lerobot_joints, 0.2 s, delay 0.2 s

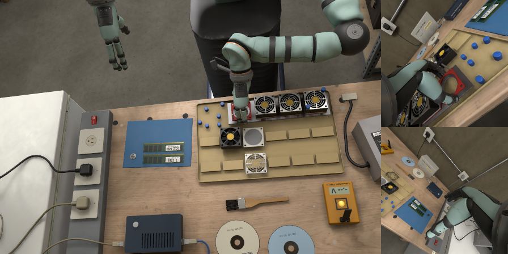R joints 121 86 -70 114 -118 108 -158, 446 -234 1245, 0 0 -100, 100 0 0, 81, tips 13 -10 103, 18 89 104, 3 90 105. L joints 75 33 -71 114 75 -118 134, 464 16 904, 2 0 -100, -100 -5 -2, 55, tips 13 -6 104, 18 -72 105, 3 -73 105. Torso joints 238. Camera 932 75 1900, -38 -20 -90, -3 98 -20
{"right_j1.pos": 120.6, "right_j2.pos": 86.1, "right_j3.pos": -70.1, "right_j4.pos": 113.9, "right_j5.pos": -118.4, "right_j6.pos": 107.8, "right_j7.pos": -157.9, "right_grip.pos": 100, "right_thumb_x.pos": 12.6, "right_thumb_y.pos": -10.3, "right_thumb_z.pos": 103.3, "right_index_x.pos": 17.8, "right_index_y.pos": 89.0, "right_index_z.pos": 104.3, "right_middle_x.pos": 3.4, "right_middle_y.pos": 89.6, "right_middle_z.pos": 105.3, "left_j1.pos": 74.7, "left_j2.pos": 33.2, "left_j3.pos": -71.3, "left_j4.pos": 114.0, "left_j5.pos": 74.6, "left_j6.pos": -117.9, "left_j7.pos": 133.6, "left_grip.pos": 68, "left_thumb_x.pos": 12.6, "left_thumb_y.pos": -5.7, "left_thumb_z.pos": 104.3, "left_index_x.pos": 17.5, "left_index_y.pos": -72.5, "left_index_z.pos": 105.0, "left_middle_x.pos": 3.1, "left_middle_y.pos": -73.1, "left_middle_z.pos": 105.1, "t1.pos": 238.2}

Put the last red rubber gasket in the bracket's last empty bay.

{"right_j1.pos": 120.6, "right_j2.pos": 86.1, "right_j3.pos": -70.1, "right_j4.pos": 113.9, "right_j5.pos": -118.4, "right_j6.pos": 107.8, "right_j7.pos": -157.9, "right_grip.pos": 100, "right_thumb_x.pos": 12.6, "right_thumb_y.pos": -10.3, "right_thumb_z.pos": 103.3, "right_index_x.pos": 17.8, "right_index_y.pos": 89.0, "right_index_z.pos": 104.3, "right_middle_x.pos": 3.4, "right_middle_y.pos": 89.6, "right_middle_z.pos": 105.3, "left_j1.pos": 74.7, "left_j2.pos": 33.4, "left_j3.pos": -71.2, "left_j4.pos": 114.0, "left_j5.pos": 74.6, "left_j6.pos": -117.8, "left_j7.pos": 133.4, "left_grip.pos": 69, "left_thumb_x.pos": 12.8, "left_thumb_y.pos": -4.5, "left_thumb_z.pos": 104.3, "left_index_x.pos": 17.3, "left_index_y.pos": -73.5, "left_index_z.pos": 105.1, "left_middle_x.pos": 3.0, "left_middle_y.pos": -74.5, "left_middle_z.pos": 105.5, "t1.pos": 238.3}
